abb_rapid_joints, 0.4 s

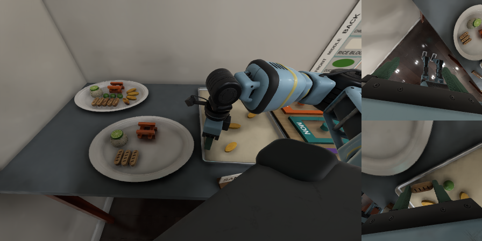R joints 107 67 -79 132 87 -93 25, 381 -282 35, 1 0 -100, 64 -77 0, 55. L joints 150 53 -80 111 125 -115 68, 374 255 310, -1 0 -100, 0 -100 0, 110. Torso joints 398. Base. Head -32 45. Camera 186 -43 424, 60 -37 -71, -53 -85 0
T_ROB_R: MoveAbsJ [106.8,67.0,-79.1,132.0,87.2,-93.3,24.8], vmax, fine, tool0;
T_ROB_R: g_MoveTo 54.7;
T_ROB_L: MoveAbsJ [150.4,52.9,-79.8,111.5,125.0,-114.6,68.4], vmax, fine, tool0;
T_ROB_L: g_MoveTo 110.0;
Set_torso [397.6];
Set_base [0.0,0.0,0.0];
Set_head [-31.9,45.4];

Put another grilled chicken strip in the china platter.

T_ROB_R: MoveAbsJ [111.1,55.4,-76.1,128.5,92.1,-98.7,28.8], vmax, fine, tool0;
T_ROB_R: g_MoveTo 53.6;
Set_head [-31.8,45.4];
